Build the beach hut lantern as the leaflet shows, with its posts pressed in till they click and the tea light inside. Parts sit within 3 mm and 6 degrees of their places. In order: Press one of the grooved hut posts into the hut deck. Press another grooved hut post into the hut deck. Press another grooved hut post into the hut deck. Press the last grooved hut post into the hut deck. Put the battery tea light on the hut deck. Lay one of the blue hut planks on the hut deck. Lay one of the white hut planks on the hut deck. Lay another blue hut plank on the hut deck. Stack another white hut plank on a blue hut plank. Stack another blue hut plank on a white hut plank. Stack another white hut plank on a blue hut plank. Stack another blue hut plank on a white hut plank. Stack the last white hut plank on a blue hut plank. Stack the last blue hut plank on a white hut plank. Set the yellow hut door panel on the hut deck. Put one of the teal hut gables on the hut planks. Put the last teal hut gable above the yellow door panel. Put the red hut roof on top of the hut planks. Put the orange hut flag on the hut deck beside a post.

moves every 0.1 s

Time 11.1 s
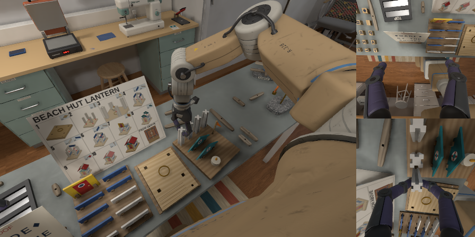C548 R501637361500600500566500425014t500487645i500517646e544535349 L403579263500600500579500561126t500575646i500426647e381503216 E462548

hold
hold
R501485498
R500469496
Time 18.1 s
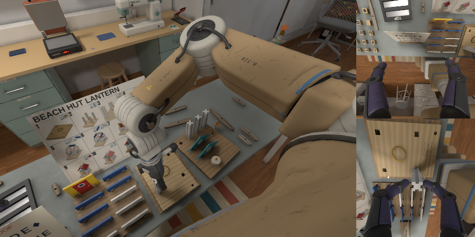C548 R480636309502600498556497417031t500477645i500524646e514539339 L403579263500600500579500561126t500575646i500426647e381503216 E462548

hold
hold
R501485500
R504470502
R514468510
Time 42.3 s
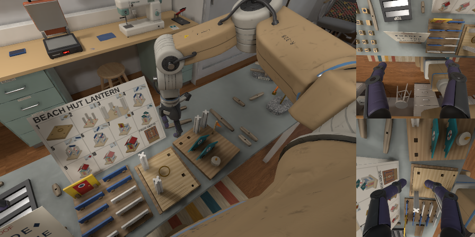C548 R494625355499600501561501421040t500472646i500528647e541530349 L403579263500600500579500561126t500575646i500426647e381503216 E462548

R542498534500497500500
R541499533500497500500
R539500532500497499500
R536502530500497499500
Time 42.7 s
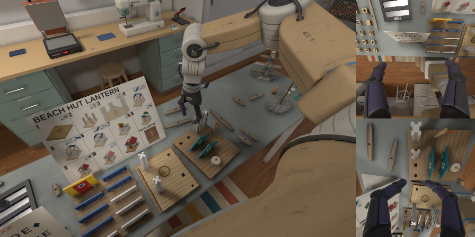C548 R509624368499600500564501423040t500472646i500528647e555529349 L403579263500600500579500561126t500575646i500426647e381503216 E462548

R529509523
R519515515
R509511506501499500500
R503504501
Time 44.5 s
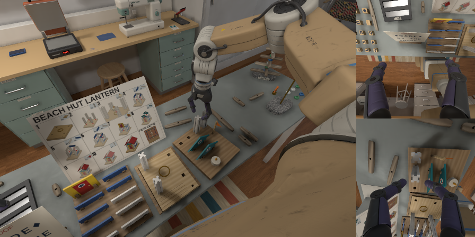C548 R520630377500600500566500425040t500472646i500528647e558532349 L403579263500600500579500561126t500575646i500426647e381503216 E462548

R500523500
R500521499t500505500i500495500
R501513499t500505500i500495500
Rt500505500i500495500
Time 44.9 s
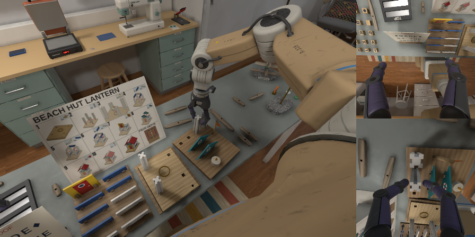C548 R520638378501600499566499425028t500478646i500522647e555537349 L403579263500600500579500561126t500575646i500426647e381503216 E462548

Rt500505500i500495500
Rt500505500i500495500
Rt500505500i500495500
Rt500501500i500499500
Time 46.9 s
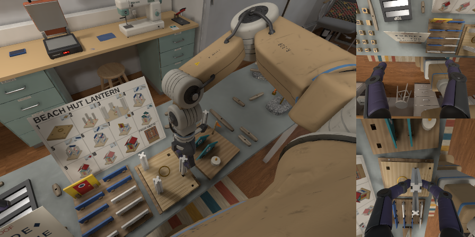C548 R503632325501600499556499417014t500485645i500516646e541536349 L403580264500600500579500561126t500575646i500426647e381503216 E462548

hold
hold
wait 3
R501501500
hold
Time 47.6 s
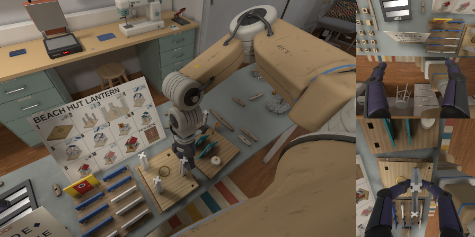C548 R503633324501600499555498417014t500485645i500516646e541537349 L403580264500600500579500561126t500575646i500426647e381503216 E462548

hold
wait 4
R501501499
R502502500500499501500
R502504500
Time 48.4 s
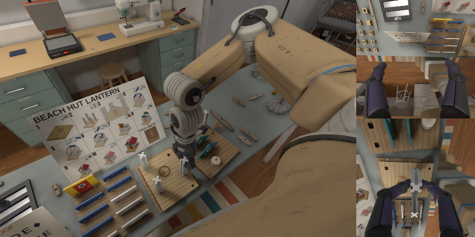C548 R503634324500600499556499417014t500485645i500516646e542537349 L403580264500600500579500561126t500575646i500426647e381503216 E462548

R501504499
R501504499
R501505499
R500505499
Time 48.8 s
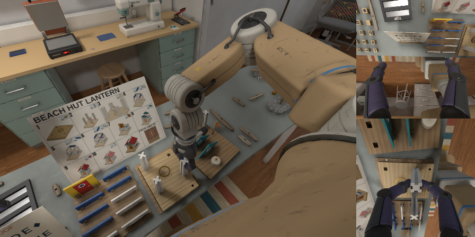C548 R504636324500600499556499417014t500485645i500516646e542538349 L403580264500600500579500561126t500575646i500426647e381503216 E462548

R500505499
R501505499
R501505499
R500504500
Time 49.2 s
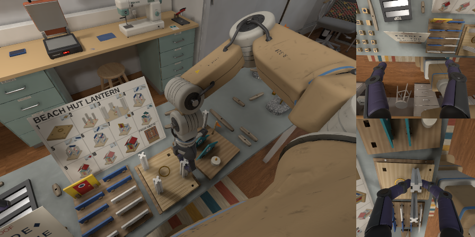C548 R504638324500600499556499417014t500485645i500516646e542540349 L403580263500600500579500561126t500575646i500426647e381503216 E462548

hold
R500501499
hold
hold
R501504499
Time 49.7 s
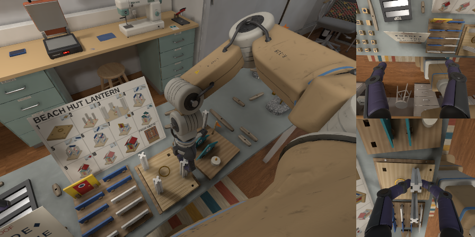C548 R503638324500600499556499417014t500485645i500515646e541540349 L403580264500600500579500561126t500575646i500426647e381503216 E462548

R501507499
R501509499
R501511499
R501511499
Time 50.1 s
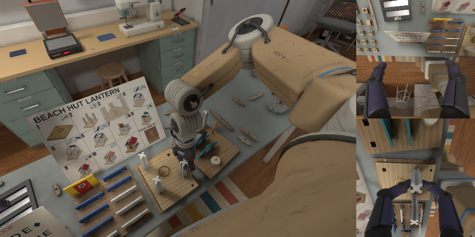C548 R503639325500600499556499417013t500486644i500516645e541541349 L403580264500600500579500561126t500575646i500426647e381503217 E462548

hold
hold
R502502499
R502496499t500518492i500471487
R501497499t500507497i500490496
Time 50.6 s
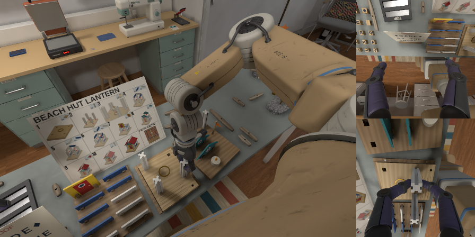C548 R503638324500600498556499417014t500486645i500516646e542541349 L403580264500600500579500561126t500575646i500426647e381503216 E462548

Rt500500499i500501500
Rt500498499i500503499
R501499499t500496499i500504499
Rt500493500i500505500
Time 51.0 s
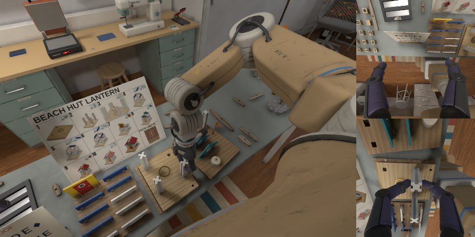C548 R503638324500600499556499417020t500483645i500519645e542540349 L403580263500600500579500561126t500575646i500426647e381503216 E462548

Rt500493501i500505501
Ri500503501
Rt500498501
hold
hold
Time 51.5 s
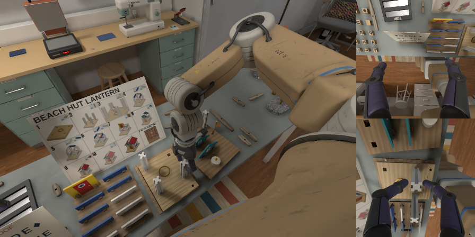C548 R503637324500600499556499417031t500476646i500523646e542540349 L403580264500600500579500561126t500575646i500426647e381503216 E462548

R501485499
R503470501
R512467510500499500500
R521475521t500496500i500505500e532476501
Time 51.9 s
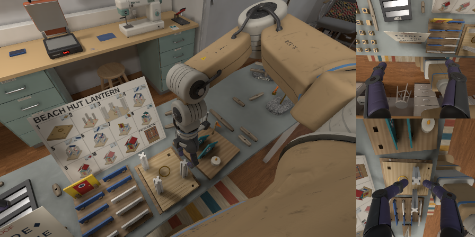C548 R504629325500600499556499417031t500476646i500523646e546533349 L403580263500600500579500561126t500575646i500426647e381503216 E462548

R529485531500498500500
R532496538500497499500
R531500543500497499500
R527501544500497500500
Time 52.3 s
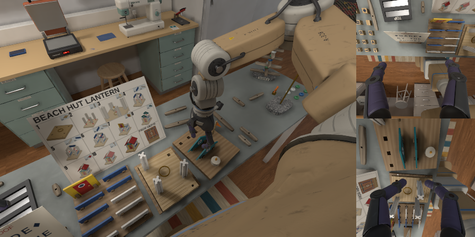C548 R518623342500600498559499420040t500472646i500528646e565529348 L403579264500600500579500561126t500575646i500426647e381503216 E462548

R523501545501497500500
R521501549501496500500
R517500550501496500500
R512500549502497500500
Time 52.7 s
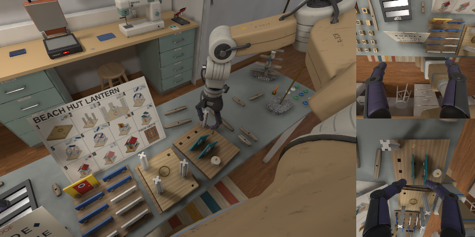C548 R527623363499600498563499423040t500472646i500528646e572530347 L403579264500600500579500561126t500575646i500426647e381503216 E462548

R508501549502497500500e482497504
R504504547502497500500
R501510537
R500516522
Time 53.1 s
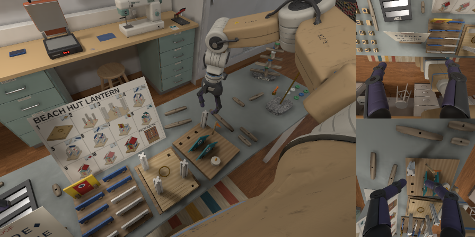C548 R530625382499600499566500425040t500472646i500528646e564531349 L403580264500600500579500561126t500575646i500426647e381503216 E462548

R500512510501499499500
R500505502
hold
hold
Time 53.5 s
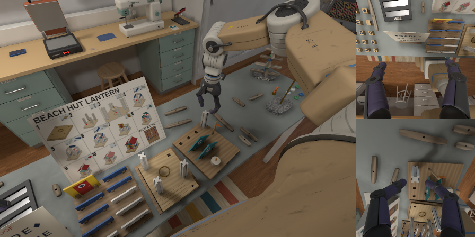C548 R530628386500600499567499425040t500472646i500528646e560533349 L403580263500600500579500561126t500575646i500426647e381503216 E462548

hold
hold
R499500498
R499500497
hold
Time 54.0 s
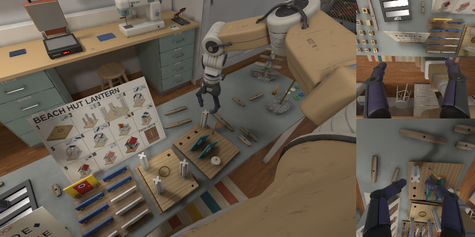C548 R529628386500600500567500425040t500472646i500528646e560533349 L403580263500600500579500561126t500575646i500426647e381503216 E462548

hold
R500501499
hold
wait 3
R501510498
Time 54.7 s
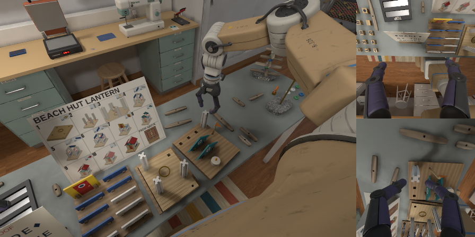C548 R529629386500600500567500425040t500472646i500528646e560533349 L403580263500600500579500561126t500575646i500426647e381503216 E462548

R501520499501500500500t500505500i500496500
R501522499
R500521499i500496500
R500513499t500505500i500496500
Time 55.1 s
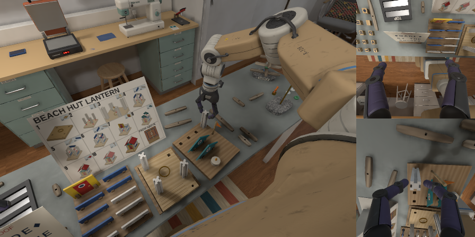C548 R529638386500600500567500425031t500477646i500524646e558538349 L403580263500600500579500561126t500575646i500426647e381503216 E462548

Ri500496500
Rt500504500i500496500
Rt500504500i500496500
Rt500504500i500496500
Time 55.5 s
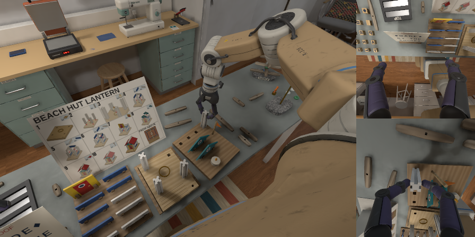C548 R529638386500600500567500425022t500482646i500520646e558539349 L403580263500600500579500561126t500575646i500426647e381503216 E462548

Rt500504500i500496500
Rt500504500i500496500
Rt500505498i500493498
Rt500514494i500478491
Rt500523488i500466482
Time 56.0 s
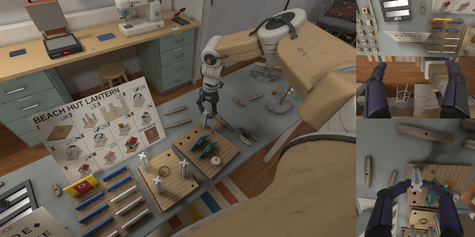C548 R529638386500600500567500425016t500485646i500518646e558539349 L403580263500600500579500561126t500575646i500426647e381503216 E462548

Rt500524487i500464479
Rt500525487i500464480
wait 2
R500484498i500464480
R499469497
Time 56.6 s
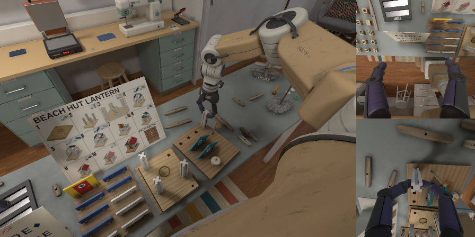C548 R529636386500600501567500425014t500486645i500516646e559537349 L403580263500600500579500561126t500575646i500426647e381503216 E462548

R491466489500501500500
R481471480499502500500
R471486471499503500500
R464499465499503500500
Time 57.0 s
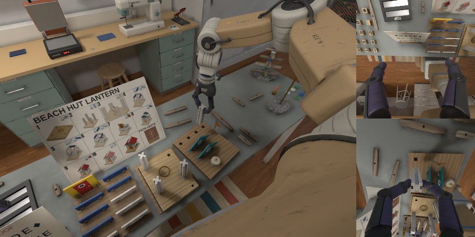C548 R521624378500600500564501424014t500486645i500516646e560531349 L403580263500600500579500561126t500575646i500426647e381503216 E462548

R463505463499504499500
R462506462500504499500
R462506462500504500500
R462506461499504500500
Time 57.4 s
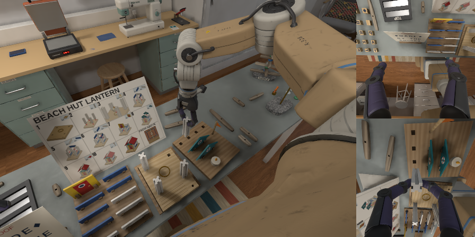C548 R505626362501600501560500420014t500486645i500516646e550533350 L403580263500600500579500561126t500575646i500426647e381503216 E462548

R463507463499503500500
R465509466499503500500
R474515474e470507495
R484518483500501500500
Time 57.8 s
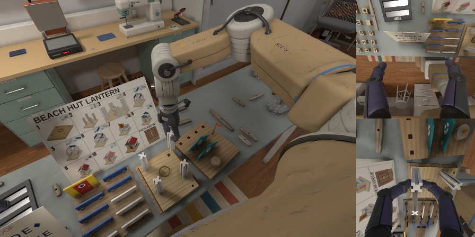C548 R490630349501600499556499417014t500486645i500516646e536536348 L403580263500600500579500561126t500575646i500426647e381503216 E462548

R493513491
hold
R501501499500500501500
hold
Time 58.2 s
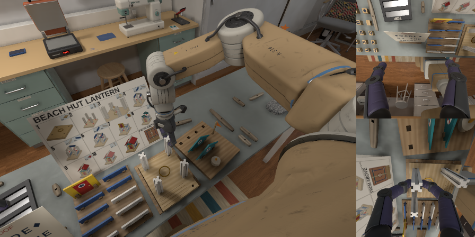C548 R488633346501600499556499417014t500486645i500516646e534538347 L403579263500600500579500561126t500575646i500426647e381503216 E462548

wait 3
R501500500
hold
R502501500
hold
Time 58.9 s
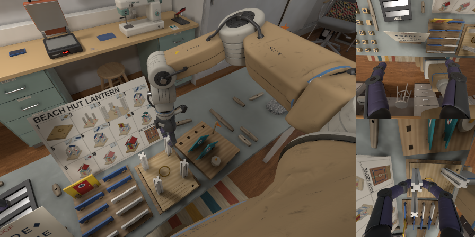C548 R488633347501600499556499417014t500486645i500516646e534538347 L403579263500600500579500561126t500575646i500426647e381503216 E462548

hold
R500500499
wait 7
R501501499
R500502499
R500503499499500499500
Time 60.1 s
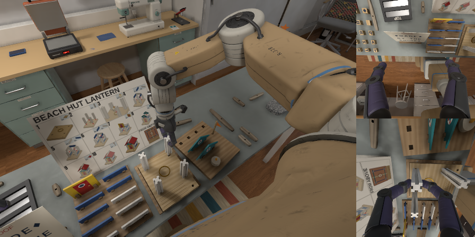C548 R488634347501600499556499417014t500486645i500516646e534538347 L403579263500600500579500561126t500575646i500426647e381503216 E462548

R500503499
R501504499
R501505499
R501505499
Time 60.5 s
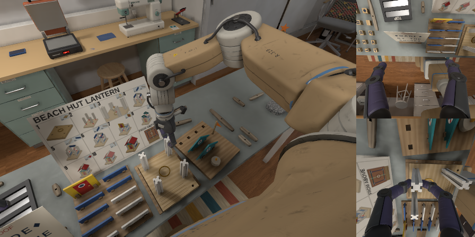C548 R488635347502600498556497417014t500486645i500516646e533539347 L403579263500600500579500561126t500575646i500426647e381503216 E462548

R501505499
R501505499
R501505499
R501504499
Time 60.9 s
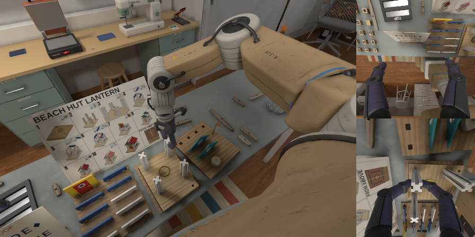C548 R488637347502600498556498417014t500486645i500516646e533540347 L403579263500600500579500561126t500575646i500426647e381503216 E462548

hold
hold
R500501499
hold
hold
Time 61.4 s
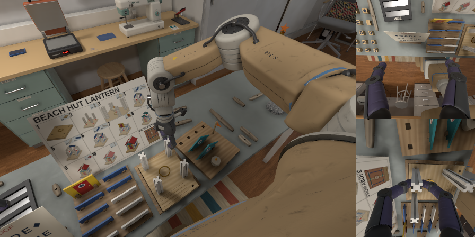C548 R488637347502600498556498417014t500486645i500516646e533541347 L403579263500600500579500561126t500575646i500426647e381503216 E462548

R501504499
R501507499
R501508499
R502511499
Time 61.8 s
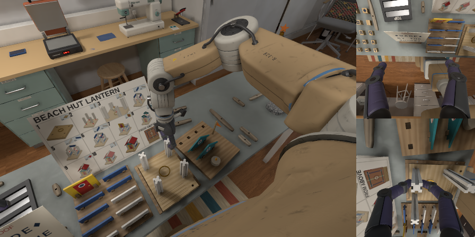C548 R488638347502600499556498417013t500487645i500516645e532541347 L403580264500600500579500561126t500575646i500426647e381503216 E462548

hold
R502510499500500500500
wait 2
R502503498
R502497498t500518492i500472487
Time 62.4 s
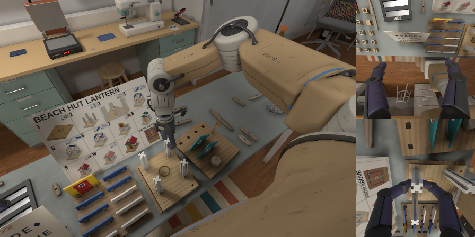C548 R488638347502600499556498417013t500487645i500516645e532541347 L403580264500600500579500561126t500575646i500426647e381503217 E462548

R501497499t500507498i500490497
Rt500500499i500501500
Rt500498499i500503499
Rt500496499i500504499
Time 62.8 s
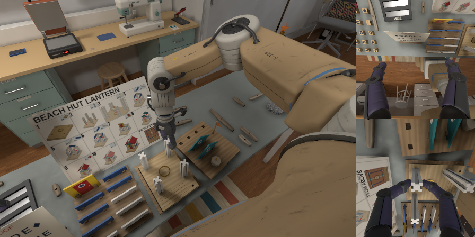C548 R488637347502600499556498417019t500484645i500519646e533541347 L403579263500600500579500561126t500575646i500426647e381503216 E462548

R501500499t500493500i500506500
Rt500492501
Ri500503501
Rt500498501
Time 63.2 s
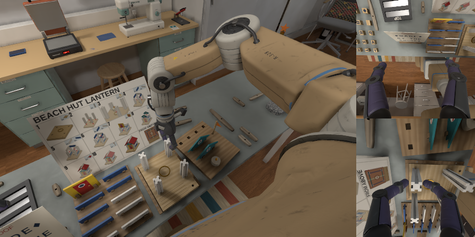C548 R488637347502600499556498417031t500477645i500524646e533541347 L403579263500600500579500561126t500575646i500426647e381503216 E462548

hold
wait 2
R501485499
R503470498500501500500t500499500
R510467497500505500500e513477504
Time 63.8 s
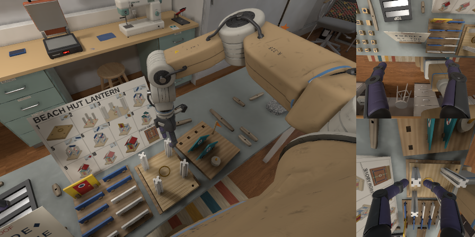C548 R488631347502600499555498417032t500476646i500524646e535537347 L403579263500600500579500561126t500575646i500426647e381503216 E462548

R519473496500511500500e518475503
R527488495500519499500e523486504
R530502494500526499500t500494500i500506500e524500503
R531511493500528500500t500490500i500510500e527506503
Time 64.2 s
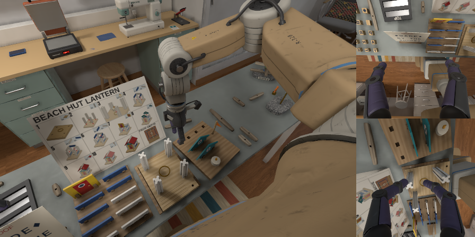C548 R499624345502600499531498405035t500474646i500525646e545531349 L403579263500600500579500561126t500575646i500426647e381503216 E462548

R531513493500528500500e528510502
R532513493500529500500e529509501
R532513494501528500500
R532513494501528499500
